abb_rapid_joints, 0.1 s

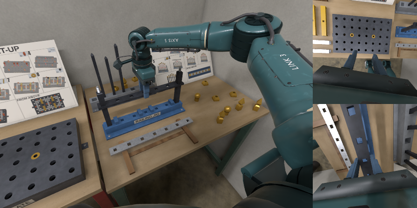R joints 103 33 -109 77 -77 81 -50, 554 -207 152, 1 0 -100, 100 0 1, 32. L joints 147 68 -120 125 -74 85 43, 387 272 313, 33 -6 -94, -17 -99 0, 45. Torso joints 352. Base. Head -27 41. Camera 105 -38 508, 67 -34 -66, -45 -89 0
T_ROB_R: MoveAbsJ [103.3,33.4,-109.4,76.7,-76.7,80.9,-49.6], vmax, fine, tool0;
T_ROB_R: g_MoveTo 31.9;
T_ROB_L: MoveAbsJ [147.3,68.4,-119.8,124.9,-73.9,84.9,43.2], vmax, fine, tool0;
T_ROB_L: g_MoveTo 45.1;
Set_torso [351.8];
Set_base [0.0,0.0,0.0];
Set_head [-26.5,41.2];

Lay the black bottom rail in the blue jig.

T_ROB_R: MoveAbsJ [100.6,33.4,-110.0,76.8,-78.4,78.2,-49.3], vmax, fine, tool0;
T_ROB_R: g_MoveTo 0.0;
T_ROB_L: MoveAbsJ [147.3,68.5,-119.7,125.0,-74.0,84.9,43.2], vmax, fine, tool0;
